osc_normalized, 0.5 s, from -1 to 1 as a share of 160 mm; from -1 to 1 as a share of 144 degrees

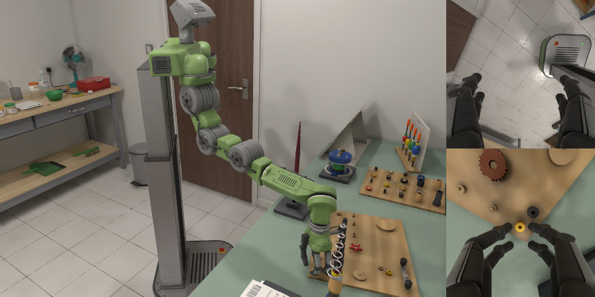R 448 -613 35, 0 1 -100, 25 -97 -1, 26, tips 19 -21 147, 18 21 147, -18 21 147, -18 -21 147. L 37 471 124, 0 0 -100, 0 -100 0, 126, tips 18 74 147, 18 -74 147, -18 -74 147, -18 74 147. Base. Camera 163 -1415 820, 0 91 -41, 100 -2 -3

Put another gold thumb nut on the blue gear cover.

[-0.003, 0.005, -0.015, 0.000, 0.000, 0.000, 0.86, 0.000, 0.049, -0.001, 0.000, -0.062, -0.002, 0.000, -0.064, 0.001, 0.000, 0.054, 0.003, 0.000, 0.000, 0.000, 0.000, 0.000, 0.000, -1.00, 0.000, 0.000, 0.000, 0.000, 0.000, 0.000, 0.000, 0.000, 0.000, 0.000, 0.000, 0.000, 0.000, 0.000, 0.000]
